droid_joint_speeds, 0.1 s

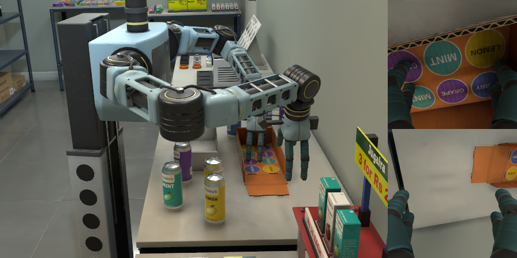R joints 84 51 -83 96 -80 85 123, 489 -182 175, -5 26 -96, -20 94 26, 112, tips 19 -66 131, 19 66 131, -19 66 131, -19 -67 131. L joints 76 60 -105 120 -110 71 151, 378 216 15, 1 0 -100, 5 100 0, 112, tips 18 65 131, 19 -64 131, -19 -64 131, -19 64 132. Torso joints 681. Base. Camera 468 -1331 699, -18 91 -36, 98 18 -3

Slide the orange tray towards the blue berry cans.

[0.00, 0.00, 0.00, -0.01, 0.00, 0.00, 0.00, 0.00, 0.000, 0.000, 0.000, 0.000, 0.000, 0.000, 0.000, 0.000, 0.000, 0.000, 0.000, 0.000, -0.01, 0.03, 0.02, -0.01, 0.04, -0.02, -0.02, 0.02, 0.000, 0.000, 0.000, 0.000, 0.010, 0.001, 0.000, 0.000, 0.000, 0.000, 0.000, 0.000, 0.000, 0.000, 0.000, 0.00]
